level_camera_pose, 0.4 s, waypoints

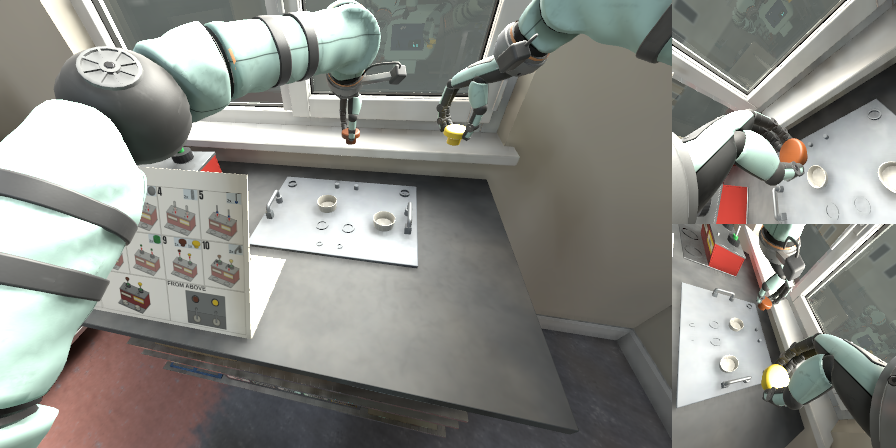R 194 193 433, -1 100 -1, -45 0 89, 30, tips 13 16 105, 20 58 105, 5 60 105. L 19 236 540, 1 100 0, 9 0 -100, 29, tips 13 -18 104, 20 -60 105, 3 -58 105. Base. Head 13 31. Camera 483, -3 68 73, 100 5 0
R549548358499600499455500589030t500500500i500500500m500500500 L505559385501600500509500400029t500500500i500500500m500500500 B500500500 E500500

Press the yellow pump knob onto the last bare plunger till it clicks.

R567536362500600500473500596015t504541482i497480493m500481491 L505559385501600500509500400014t504460481i498523492m502519492
